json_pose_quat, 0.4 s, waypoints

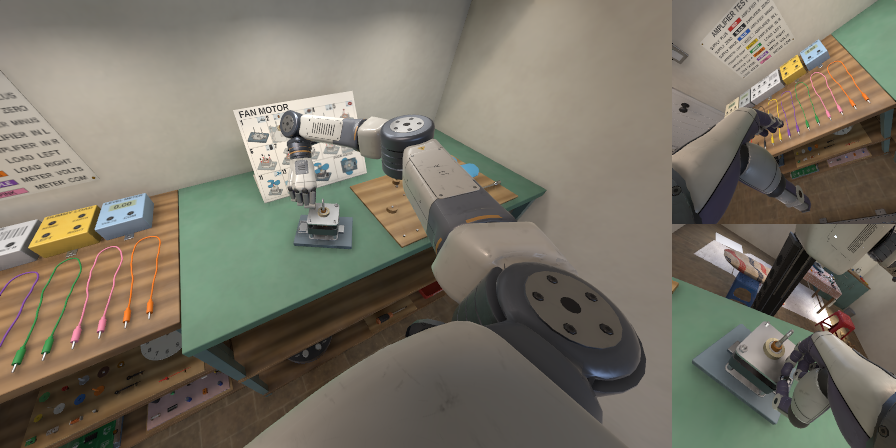R 554 -283 82, -11 0 -99, -85 52 9, 0, tips 17 34 107, 19 55 108, 6 43 74, -10 40 66, -22 40 59. L 380 401 304, 0 0 -100, -100 0 0, 96, tips 15 12 123, 21 -106 124, 4 -106 125, -13 -107 122, -28 -104 102. Base. Camera 114 -47 529, 55 -40 -73, -59 -81 0
{"right": {"position": [0.554, -0.283, 0.082], "rotation": [0.048, 0.490, -0.870, -0.026], "gripper": 0.000, "thumb": [0.017, 0.034, 0.107], "index": [0.019, 0.055, 0.108], "middle": [0.006, 0.043, 0.074], "ring": [-0.010, 0.040, 0.066], "little": [-0.022, 0.040, 0.059]}, "left": {"position": [0.380, 0.401, 0.304], "rotation": [0.000, 0.707, -0.707, 0.000], "gripper": 0.096, "thumb": [0.015, 0.012, 0.123], "index": [0.021, -0.106, 0.124], "middle": [0.004, -0.106, 0.125], "ring": [-0.013, -0.107, 0.122], "little": [-0.028, -0.104, 0.102]}, "base": [0.000, 0.000, 0.000]}

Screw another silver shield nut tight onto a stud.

{"right": {"position": [0.556, -0.284, 0.080], "rotation": [0.053, 0.240, -0.969, -0.010], "thumb": [0.018, 0.039, 0.104], "index": [0.020, 0.051, 0.106], "middle": [0.006, 0.043, 0.069], "ring": [-0.010, 0.040, 0.062], "little": [-0.021, 0.040, 0.057]}, "left": {"position": [0.380, 0.400, 0.304]}}
